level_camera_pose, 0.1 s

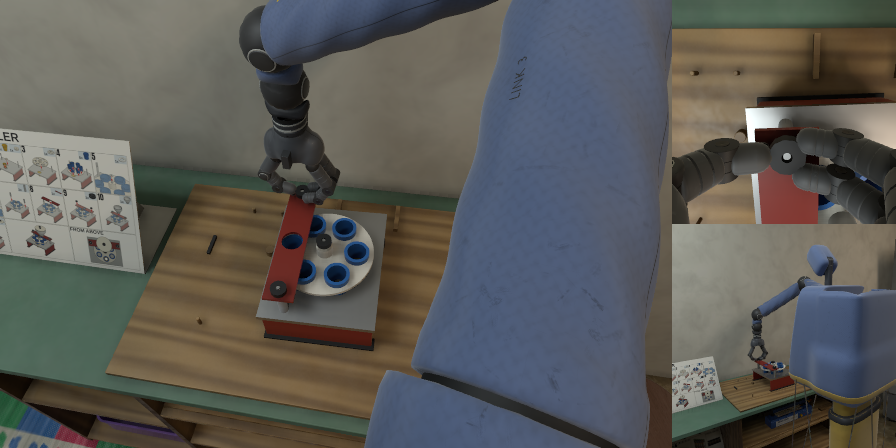R -101 732 643, 0 100 0, 97 0 -24, 17, tips 0 -21 158, 15 19 160, -15 18 159. Camera 907, -3 79 61, 100 4 0
R475683411500600500597500476017t500500500i500500500m500500500

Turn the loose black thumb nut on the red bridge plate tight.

R475683411500600500578500437002t500504498i500496498m500498499
